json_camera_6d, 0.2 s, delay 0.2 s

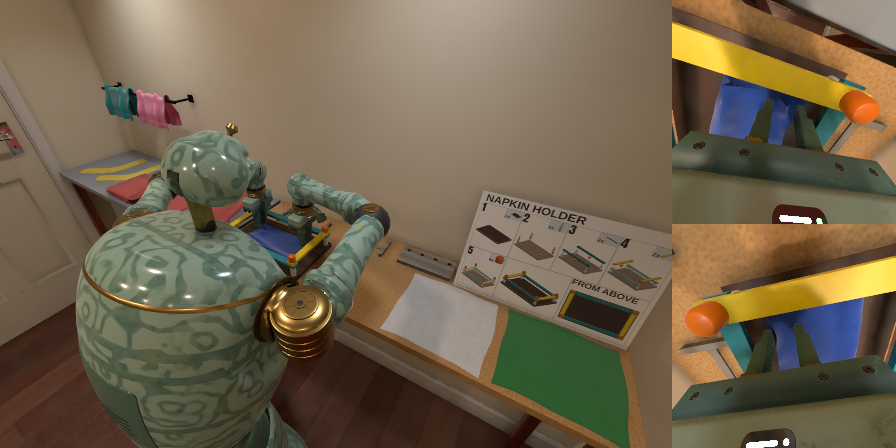R -105 57 1049, 0 82 57, -51 49 -70, 28. L -279 -5 1138, 1 82 57, 44 -51 73, 28. Base. Camera 687, 0 -82 -57
{"right": {"position": [-0.105, 0.057, 1.049], "rotation": [0.858, 0.298, -0.419, -0.514, 0.491, -0.704], "gripper": 0.028}, "left": {"position": [-0.279, -0.005, 1.138], "rotation": [-0.896, -0.248, 0.369, 0.444, -0.512, 0.735], "gripper": 0.028}, "base": [0.000, 0.000, 0.000]}

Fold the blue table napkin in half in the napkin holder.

{"right": {"position": [-0.105, 0.034, 1.034], "rotation": [0.857, 0.298, -0.420, -0.515, 0.490, -0.703], "gripper": 0.028}, "left": {"position": [-0.279, -0.027, 1.122], "rotation": [-0.896, -0.248, 0.368, 0.444, -0.512, 0.735], "gripper": 0.028}, "base": [0.000, 0.000, 0.000]}
